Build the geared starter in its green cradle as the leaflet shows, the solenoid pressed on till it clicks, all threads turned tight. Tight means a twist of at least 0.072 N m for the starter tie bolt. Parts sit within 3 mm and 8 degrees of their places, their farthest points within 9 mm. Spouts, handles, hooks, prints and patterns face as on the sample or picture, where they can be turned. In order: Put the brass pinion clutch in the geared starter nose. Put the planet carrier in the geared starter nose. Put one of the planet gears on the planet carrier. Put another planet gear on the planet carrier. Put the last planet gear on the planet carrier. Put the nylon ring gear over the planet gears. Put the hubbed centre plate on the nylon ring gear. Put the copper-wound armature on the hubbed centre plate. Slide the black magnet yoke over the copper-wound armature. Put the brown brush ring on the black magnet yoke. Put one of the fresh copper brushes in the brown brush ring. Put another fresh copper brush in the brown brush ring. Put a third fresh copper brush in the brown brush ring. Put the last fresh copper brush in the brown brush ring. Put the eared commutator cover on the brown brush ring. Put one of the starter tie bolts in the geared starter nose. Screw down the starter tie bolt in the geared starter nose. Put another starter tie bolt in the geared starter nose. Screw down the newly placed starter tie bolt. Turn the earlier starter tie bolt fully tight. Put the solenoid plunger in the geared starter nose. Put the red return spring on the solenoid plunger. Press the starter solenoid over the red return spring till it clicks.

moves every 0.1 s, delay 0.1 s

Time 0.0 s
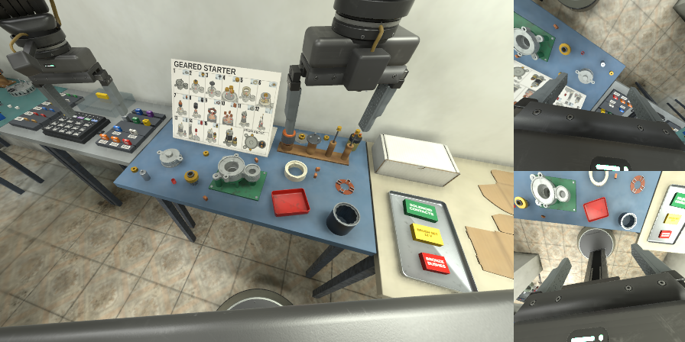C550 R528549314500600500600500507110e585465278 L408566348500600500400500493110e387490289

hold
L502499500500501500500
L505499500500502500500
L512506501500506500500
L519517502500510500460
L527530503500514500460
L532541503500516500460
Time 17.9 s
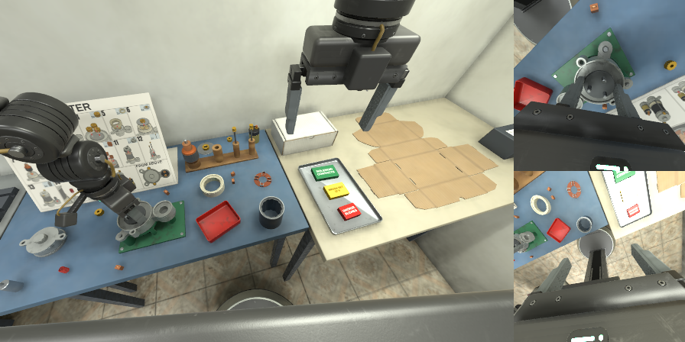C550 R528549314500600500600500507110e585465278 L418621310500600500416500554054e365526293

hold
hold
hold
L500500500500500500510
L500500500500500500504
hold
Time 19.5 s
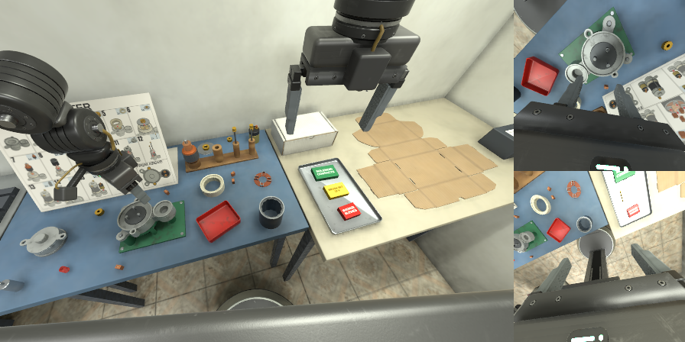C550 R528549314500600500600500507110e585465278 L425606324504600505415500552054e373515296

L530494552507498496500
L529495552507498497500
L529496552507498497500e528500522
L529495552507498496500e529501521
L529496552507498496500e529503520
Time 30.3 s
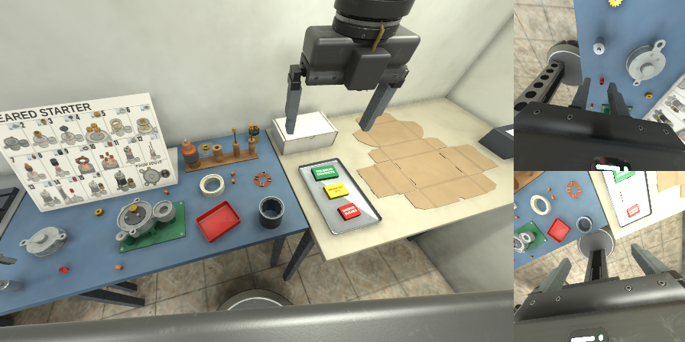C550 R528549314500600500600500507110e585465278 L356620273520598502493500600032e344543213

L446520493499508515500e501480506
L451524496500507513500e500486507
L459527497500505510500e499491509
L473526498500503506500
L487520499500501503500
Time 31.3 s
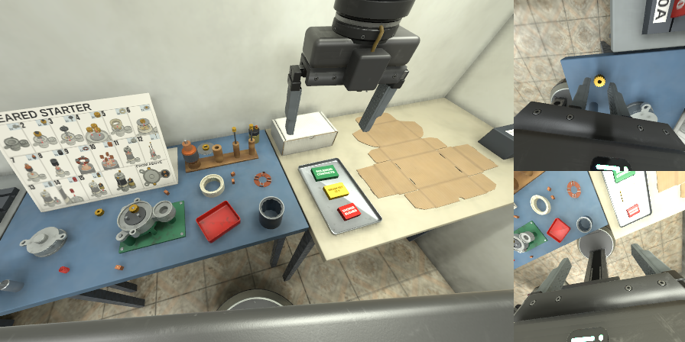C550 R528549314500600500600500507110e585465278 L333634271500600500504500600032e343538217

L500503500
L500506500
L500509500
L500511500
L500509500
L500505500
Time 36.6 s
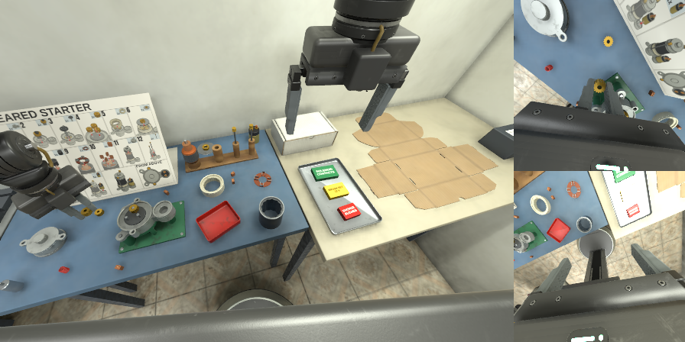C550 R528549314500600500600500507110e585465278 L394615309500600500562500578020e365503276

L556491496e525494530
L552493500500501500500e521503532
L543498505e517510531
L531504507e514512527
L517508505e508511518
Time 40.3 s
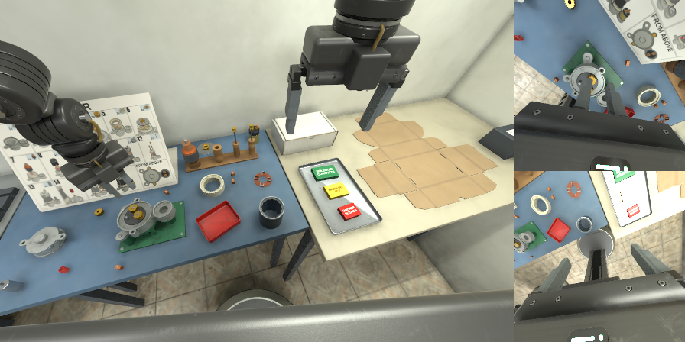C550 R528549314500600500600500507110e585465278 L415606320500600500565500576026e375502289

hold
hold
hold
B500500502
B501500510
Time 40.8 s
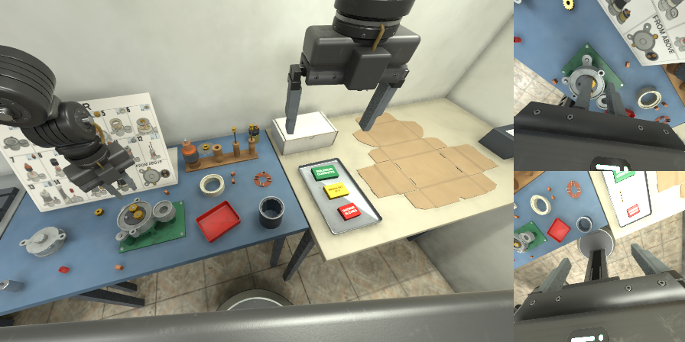C550 R528549314500600500600500507110e585465278 L415607321500600500565500576026e375502289

B502500522
B503500534
L498501500 B504500544
R498500500 B505500553
R498500500 L499500499 B505500561
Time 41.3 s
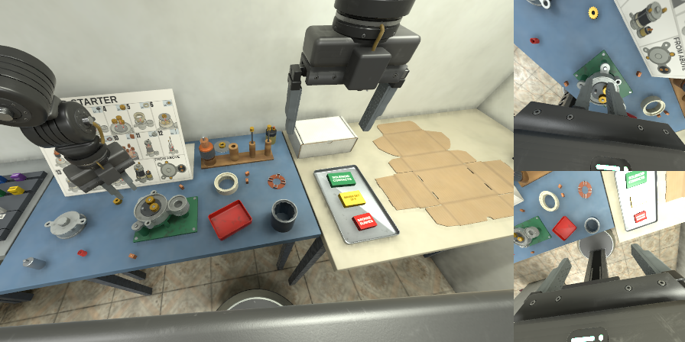C550 R528549314500600500600500507110e585465278 L415607321500600500565500576026e375502289

B505500568
B506500573
L499500499 B507501576
B507501579
B507501578
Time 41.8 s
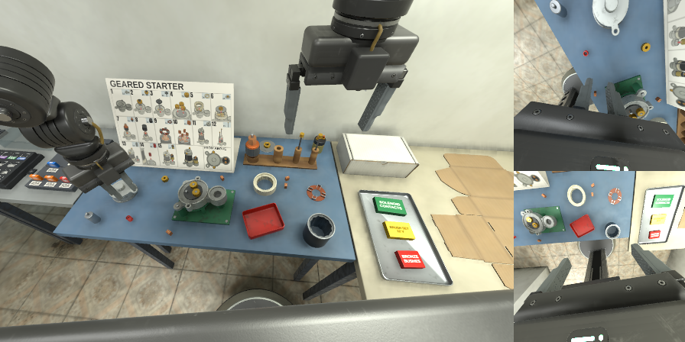C550 R528549314500600500600500507110e585465278 L415607320500600500565500576026e374502289

B507501577
B506501574
B505501568
B505500562
B505500555
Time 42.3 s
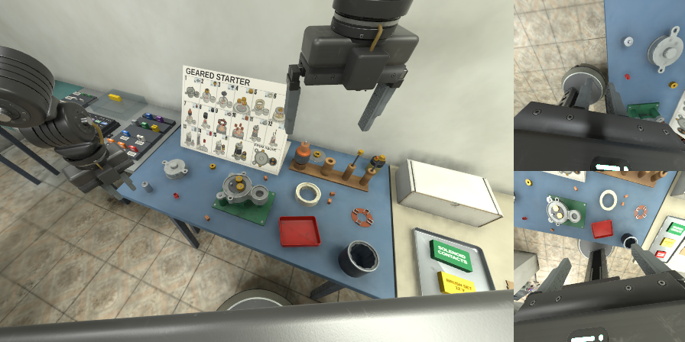C550 R528549314500600500600500507110e585465279 L415607320500600500565500576026e375502289

B504500547
L501500501 B503500537
B502500526
L502499500 B501500514
R503500499
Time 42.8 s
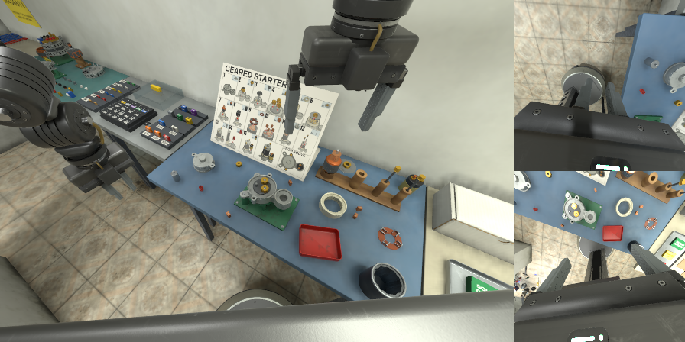C550 R528549314500600500600500507110e585465278 L415607321500600500565500576026e375502289

hold
R502500500
hold
hold
R497499502500501500500
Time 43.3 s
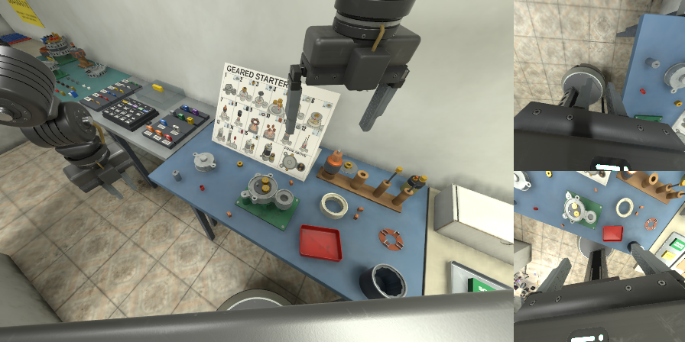C550 R528549314500600500600500507110e585465278 L415607321500600500565500576026e375502289

R496499506500503500500e497503510
R491507513500507500500e492508523
R485518521500511500460
R479530528500514500460
R476537531500515500460
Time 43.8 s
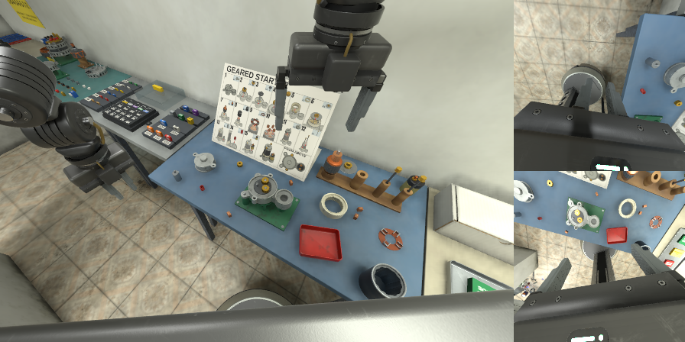C550 R523555322500600500600500492103e579469289 L415607321500600500565500576026e375502289

R476541531500516500460
R477543531501516500460
R477543531501516500460
R477543531501516501473
R476543531500516501500
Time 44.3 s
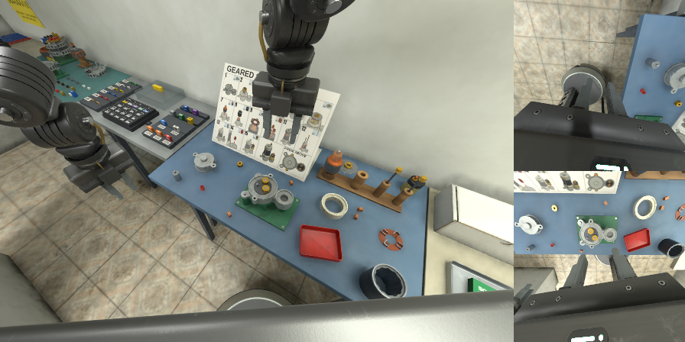C550 R511576337500600500594500465033e564482308 L415607321500600500565500576026e375502289

R476543531500516500500
R476543531501516500500
R477543531501516500500
R477542531501516501500
R477543531501516501500
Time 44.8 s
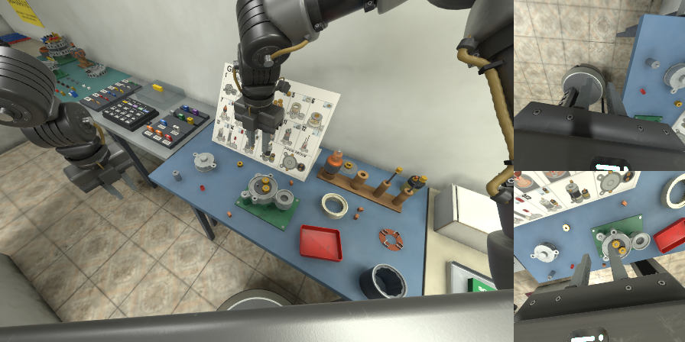C550 R499598353500600499581499441033e549500322 L415607321500600500565500576026e375502289

R476543531501516500500e470548518
R477543530501515500500e471554517
R478545529501515500500e471557513
R480546527501514500500e471560509
R483545523501512500500
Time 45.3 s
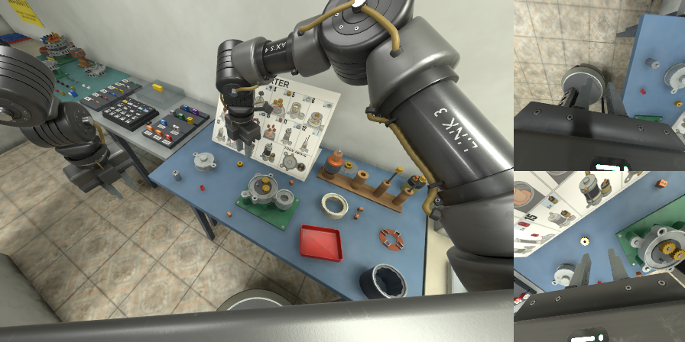C550 R488620367500600499562499422033e533527329 L415607321500600500565500576026e375502289

R487541517501509500500
R492532511501505500500
R497521505
R500510502
hold
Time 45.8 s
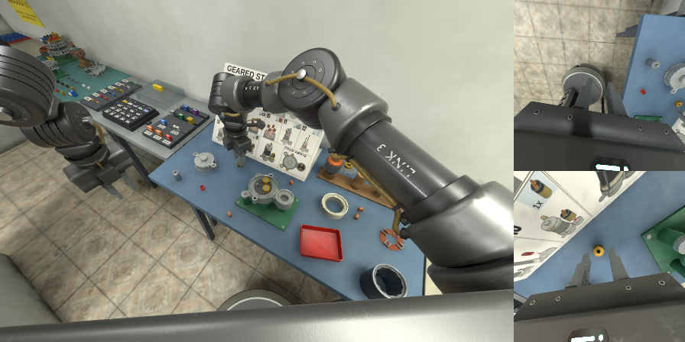C550 R484634372501600500556499417033e525542328 L415607321500600500565500576026e375502289

hold
hold
R500504501500500501500
R500508501
R501511501
R500509501
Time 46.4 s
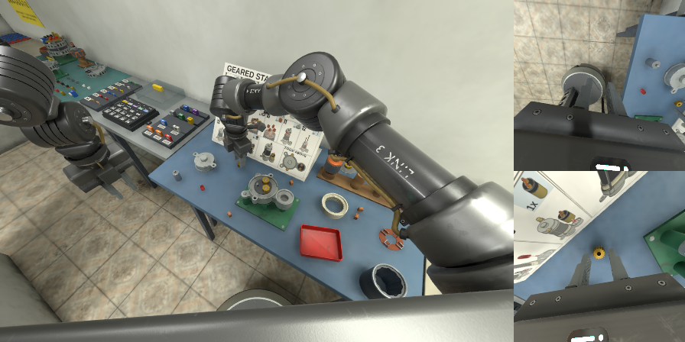C550 R484636372500600500556500417033e525544329 L415607321500600500565500576026e375502289

R500507500
hold
R500501499
hold
R500500500500501500484
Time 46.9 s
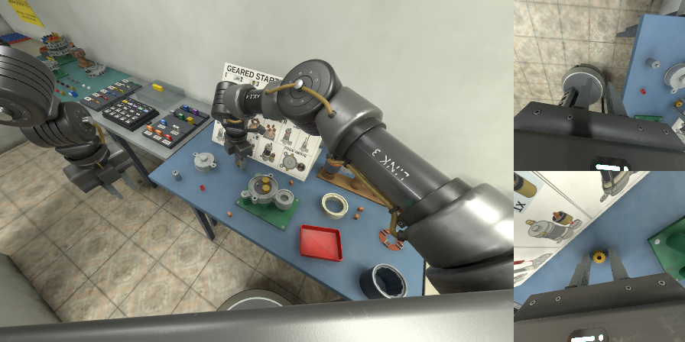C550 R484639372500600500556500417033e525545329 L415607321500600500565500576026e375502289

hold
R500500500500500500500
hold
R500497500
R500492500500500500496
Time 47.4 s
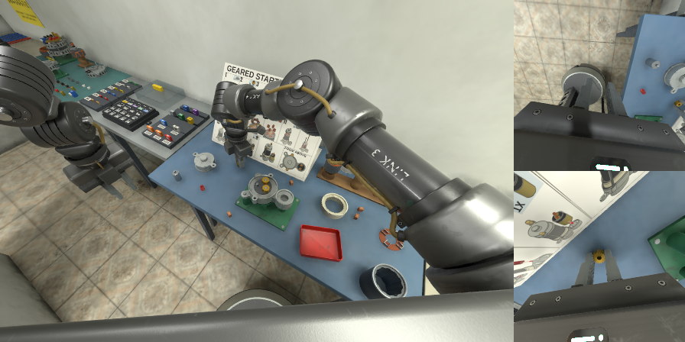C550 R484639372500600500555500417020e525545329 L415607321500600500565500576026e375502289

R502483496500502500500
R505474489500505500500
R509468480500510500500e528472508
R513467471500514500500
R516470465499517500500
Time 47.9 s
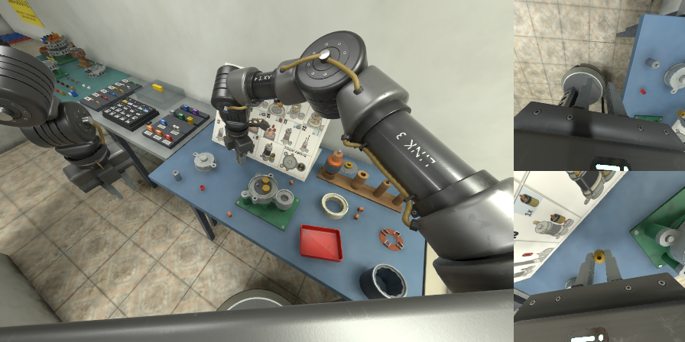C550 R487626365500600501545501411020e535534331 L415607321500600500565500576026e375502289

R517473463499518500500
R516477463499518500500
R516480462499519500500
R516482462499519500500e524481499
R517484463499519499500e521479497
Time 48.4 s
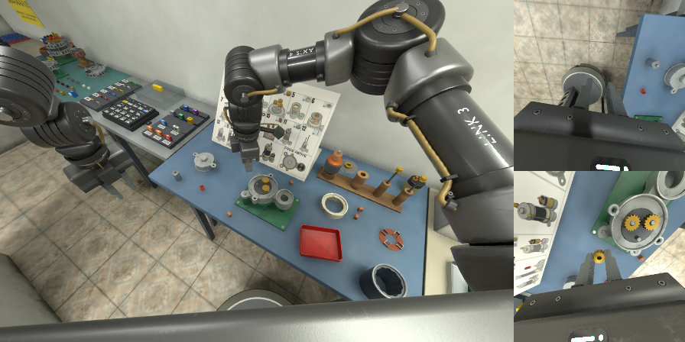C550 R495615347499600501515501401020e552525333 L415607321500600500565500576026e375502289

R515488465499517499500
R513495470499514500500
R509502479499510500500
R505508490
R501509496
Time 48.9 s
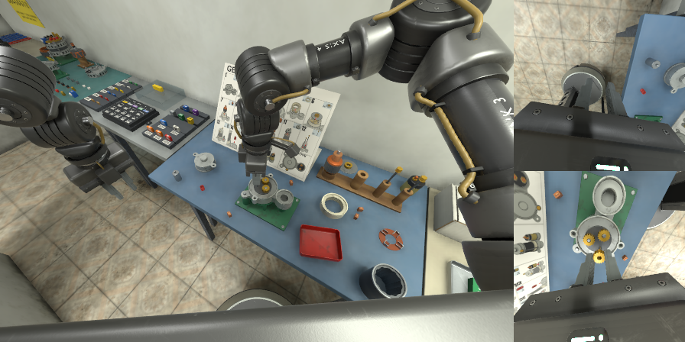C550 R501613335499600500494500400020e558522333 L415607321500600500565500576026e375502289

hold
hold
R500500500
hold
hold
R501502501
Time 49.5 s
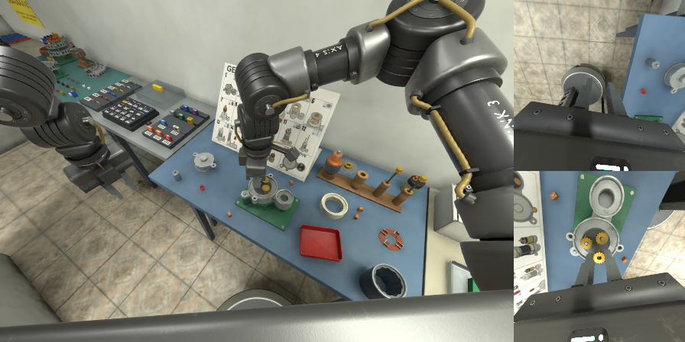C550 R500614334499600500494500400020e558523334 L415607321500600500565500576026e375502289

R501505501501501500500
R501507501
R501508500
R500508500
R500507500
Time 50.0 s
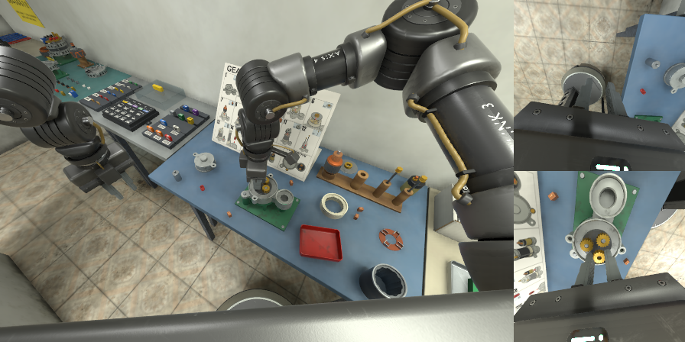C550 R501618335499600501493501400020e558526334 L415607321500600500565500576026e375502289

R500505500
R500503500
hold
hold
R500500500
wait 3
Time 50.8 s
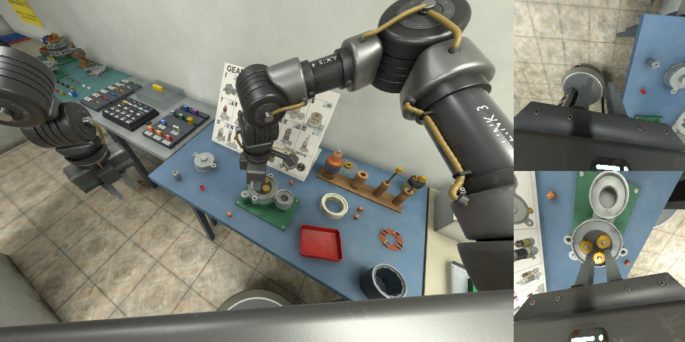C550 R501619335499600501493501400020e558526334 L415607321500600500565500576026e375502289

R500500500500500500510
R500500500500500500506
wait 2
R500498500
R500494499
R502489499
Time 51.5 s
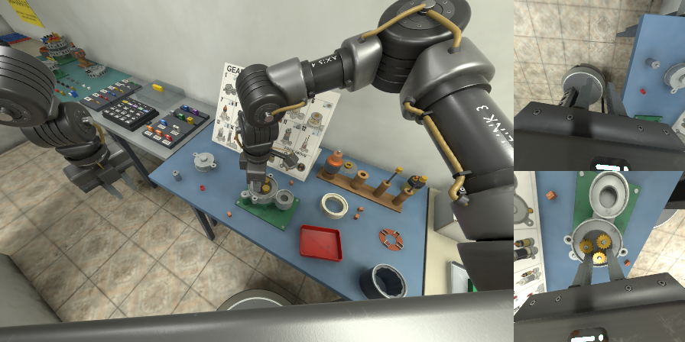C550 R501618335500600501493501400026e558526334 L415607321500600500565500576026e375502289

R507486499
R516487498
R530492496
R542498494499500500540
R550503494499500500540
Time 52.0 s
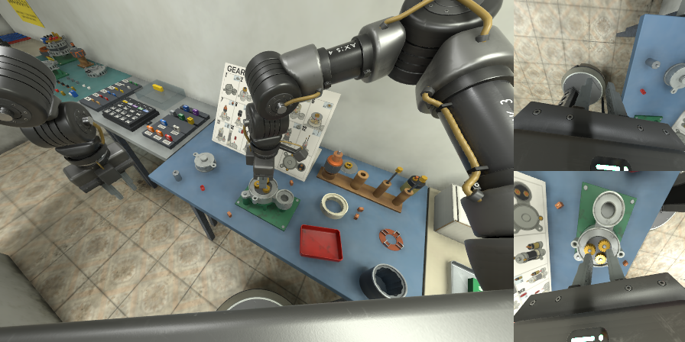C550 R509613334499600501493501400026e569522334 L415607321500600500565500576026e375502289

R554506494500500500540
R555508493500500499540
R553509492500500499540e549504490
R553510492e550505487
R553512493e550509485
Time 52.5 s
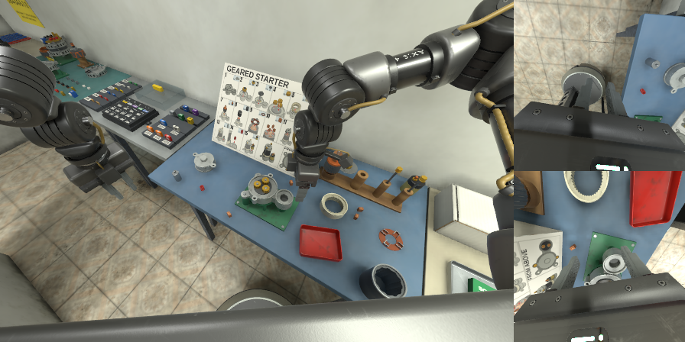C550 R536616330500600501493501400090e595525329 L415607321500600500565500576026e375502289

R552515493e549512483
R548519494
R541523495
R529524496
R516520498
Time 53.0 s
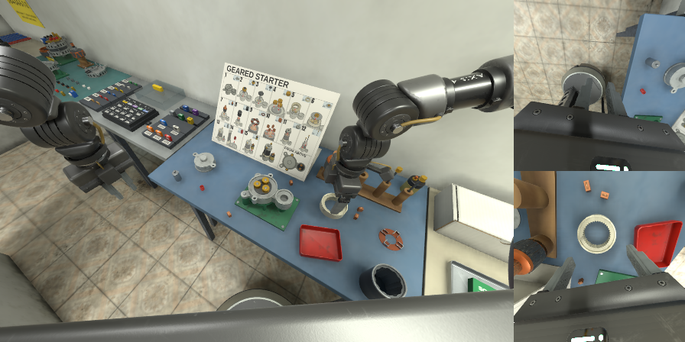C550 R559626327500600501493501400094e615533322 L415607321500600500565500576026e374502289

R506514500
hold
R499502500
hold
hold
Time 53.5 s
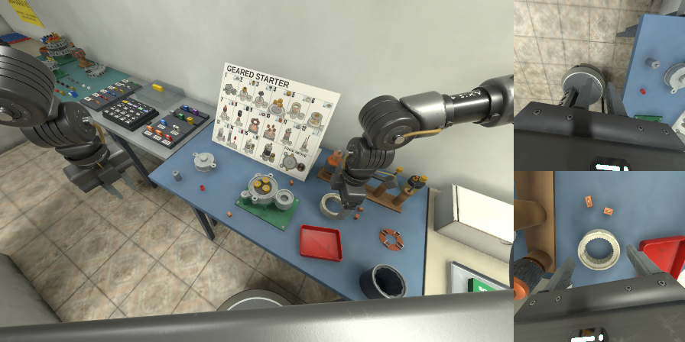C550 R562631327500600501493501400094e616536322 L415607321500600500565500576026e375502289

R500503500
R499507501499500500500
R499512501
R500514501
R500511500
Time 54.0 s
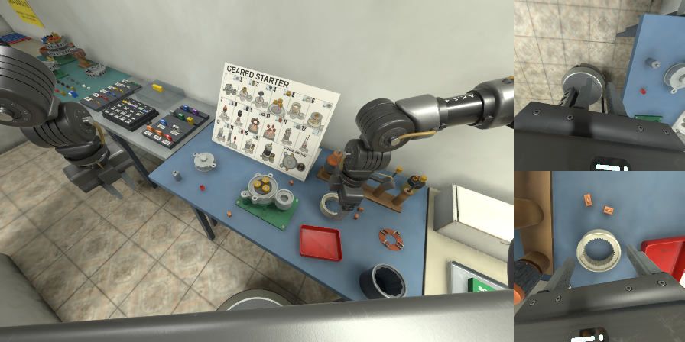C550 R561634327500600500493500400094e616539323 L415607321500600500565500576026e375502289

R500507500
R500504500
hold
hold
R500500500500500500481
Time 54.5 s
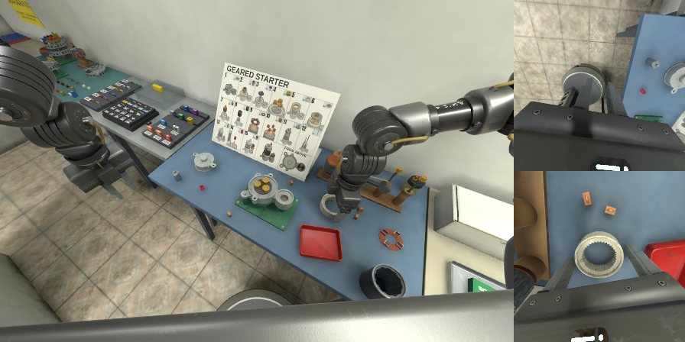C550 R561637328500600500493500400094e615541323 L415607321500600500565500576026e375502289

hold
hold
hold
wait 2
R500499500500500500495
R500494500
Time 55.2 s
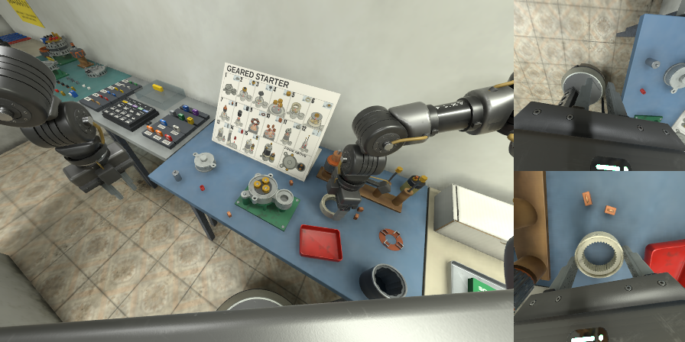C550 R561637328500600500493500400080e615541323 L415607321500600500565500576026e375502289

R499485500
R494472500e496476499
R486461501
R473457503
R461460505
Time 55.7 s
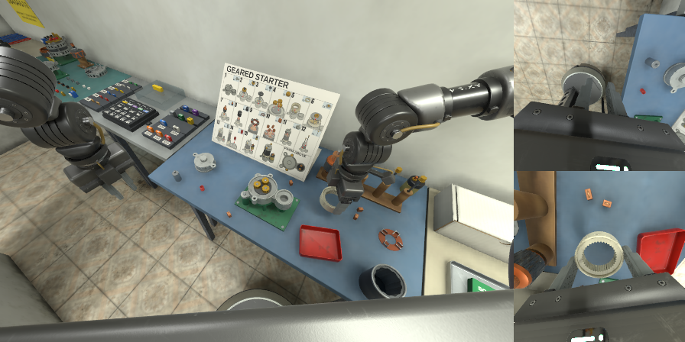C550 R556623328500600500493500400080e611530323 L415608321500600500565500576026e374502289

R451468506e454471514
R446475507e446467512
R444482508e443473511
R443486508e444483510
R442490507
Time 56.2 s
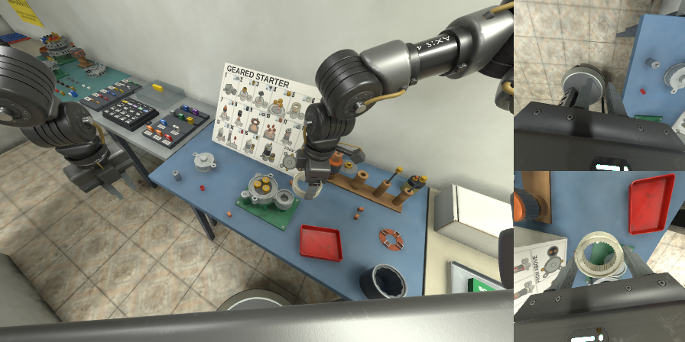C550 R530611332501600500493500400080e585517329 L415607321500600500565500576026e375502289

R443493507
R448497507
R455501506
R470506504
R486510501
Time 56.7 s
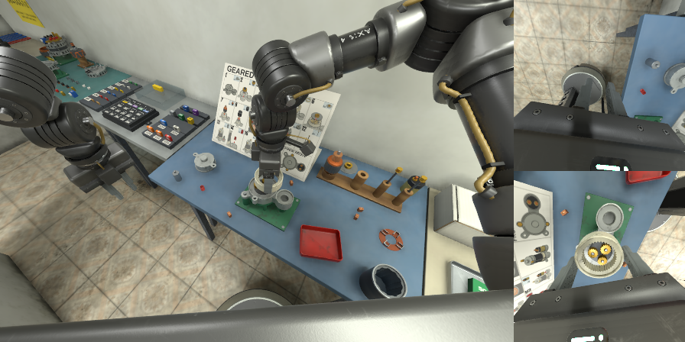C550 R506610334501600499493499400080e563518332 L415608321500600500565500576026e375502289

R497508500
hold
hold
hold
hold
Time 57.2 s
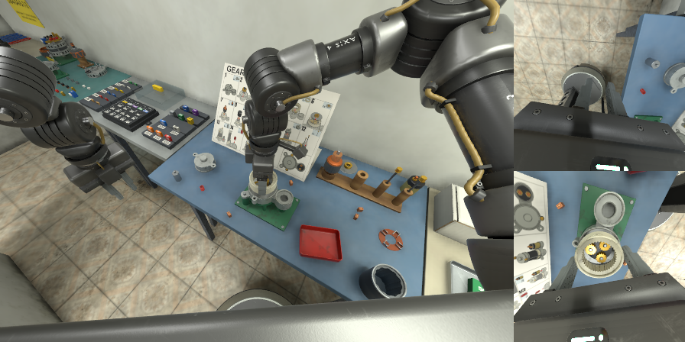C550 R505612335500600500493500400080e561519332 L415608321500600500565500576026e375502289

R500503500
R501506500
R501509500
R500510500
R500510500
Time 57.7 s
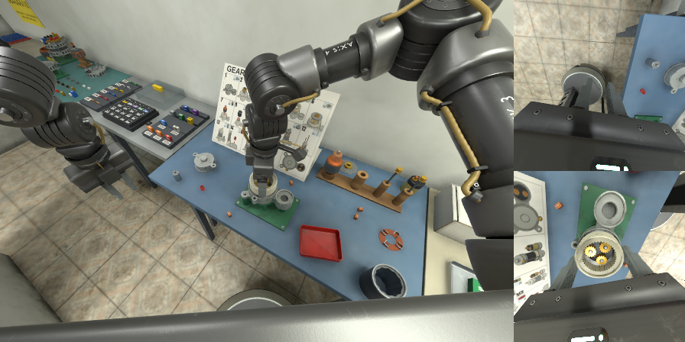C550 R505616335500600500493500400080e561522333 L415608321500600500565500576026e375502289

R500508500
R500505500
R500503499
hold
hold
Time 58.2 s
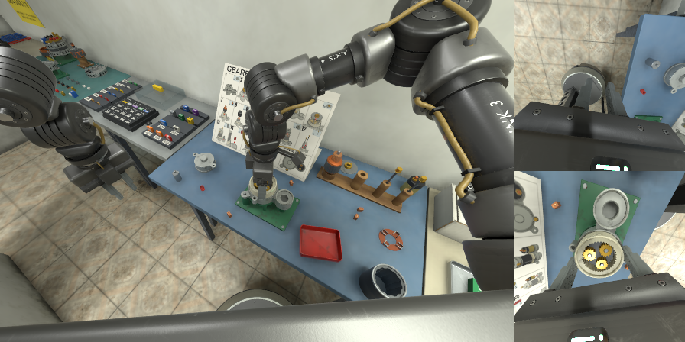C550 R505618334500600500493500400080e561524334 L415608321500600500565500576026e375502289

R500500500
hold
hold
R500500500500500499510
R500500500500500499507
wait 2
R501497500
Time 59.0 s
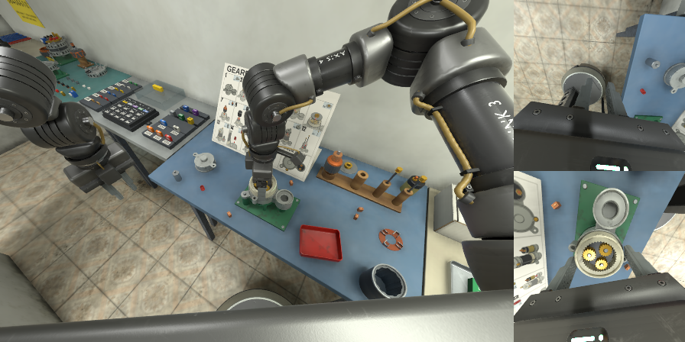C550 R505618335501600500493500400087e560523334 L415608321500600500565500576026e375502289

R501490500
R503483501500501501500
R507478503500503502500
R518477507501507503460e527484494
R532479513501512505460e545486493
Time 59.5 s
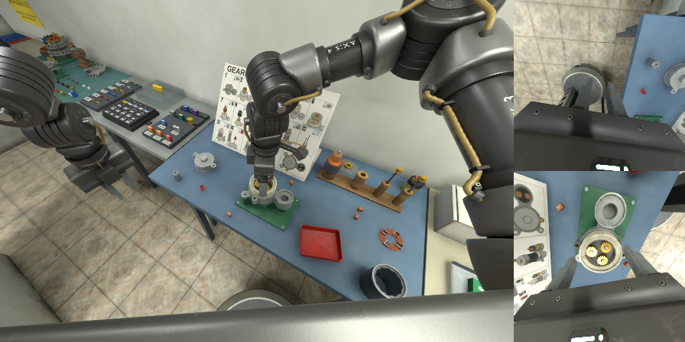C550 R507611335499600500490500400087e566518332 L415608321500600500565500576026e375502289

R543481519501516507460
R549483521502518508461
R550485521502518508500
R550486522503519507500
R550487522503519507500
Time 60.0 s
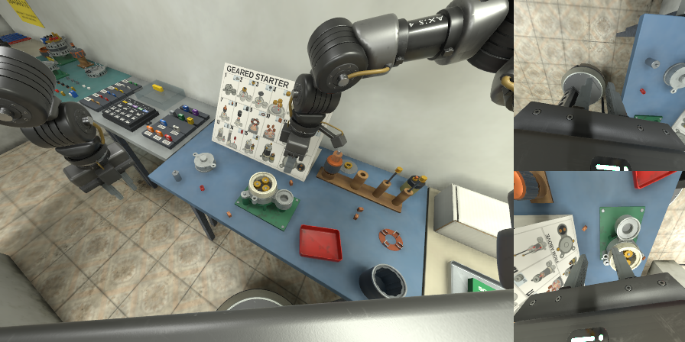C550 R529602345487599505463500407042e597516326 L415607321500600500565500576026e374502289

R549488522504518507500
R550488523505518507500e550504473
R551488523505518506500
R551488523505519506500
R551489522506519505500
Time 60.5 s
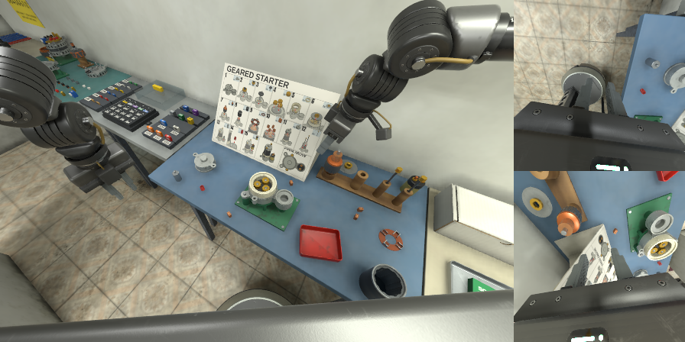C550 R554596357479596517435500424042e622520312 L415608321500600500565500576026e375502289

R550496523506519505500
R550508523507518504500
R546523521506516504500e525522481
R539537517505514503500
R529547513504511502500
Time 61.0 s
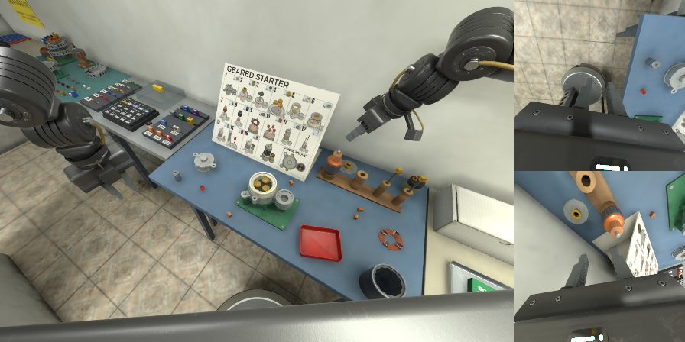C550 R578600368479592534415500447042e637529302 L415607321500600500565500576026e375502289

R519554508503507501500
R512556505502504501500
R506554503502502501500
R502544501501501500500e499519504
R500531500
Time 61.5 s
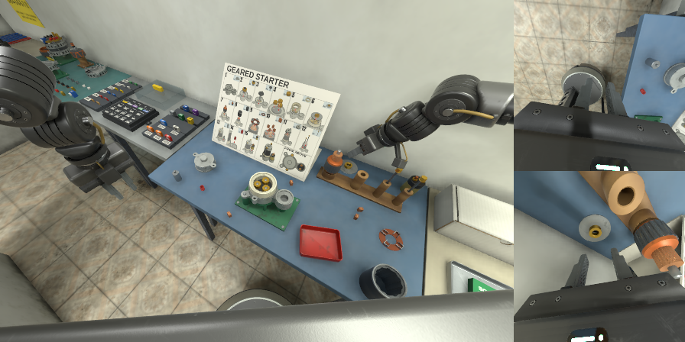C550 R586626371481590539410500456042e639544302 L415607321500600500565500576026e375502289

R499516500
hold
hold
hold
R500503501
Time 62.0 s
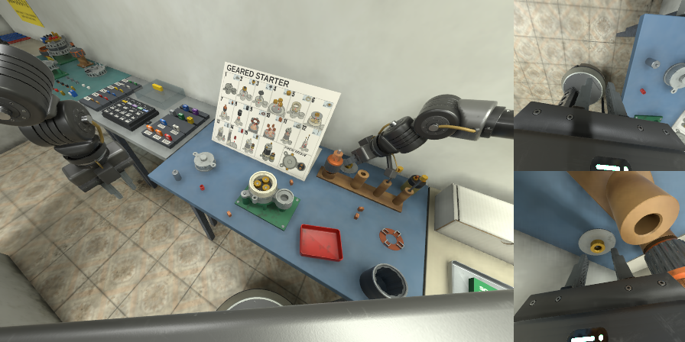C550 R586632371481590539410500456042e639545303 L415607321500600500565500576026e375502289

R500506502
R499510501
R500511500
R500509500501500500500
R500506500
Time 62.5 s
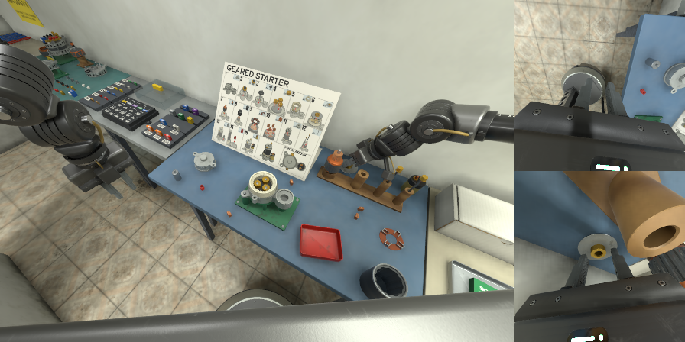C550 R586636372481590539410500456042e638547304 L415607321500600500565500576026e375502289

hold
R500501500
hold
R500500500500500500481
hold
hold
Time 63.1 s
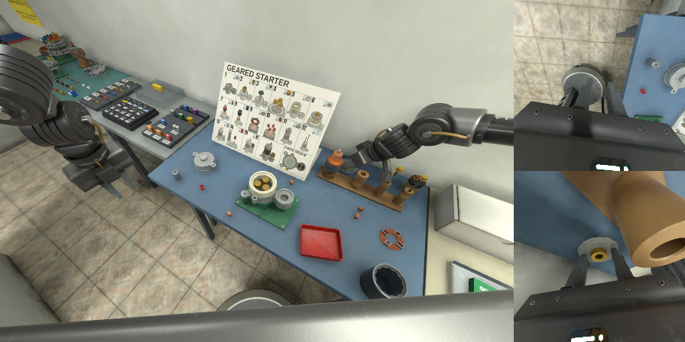C550 R586637372481590540410500456032e638547304 L415607321500600500565500576026e375502289

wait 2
R500500500500500500495
R500496500
R500490500
R499477500
R498463499
